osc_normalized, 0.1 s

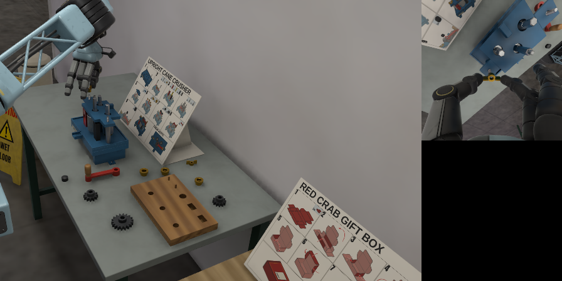R 608 648 223, -8 -7 -99, -75 -66 11, 36, tips 0 -31 175, 30 95 176, 0 29 177, -30 99 175. Base. Camera 86 -879 973, 51 69 -52, 83 -54 10

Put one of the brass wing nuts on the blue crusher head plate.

[0.001, 0.001, -0.006, 0.000, 0.000, 0.000, 0.72, 0.000, 0.000, 0.000, 0.000, 0.000, 0.000, 0.000, 0.000, 0.000, 0.000, 0.000, 0.000, 0.000, 0.000, 0.000]
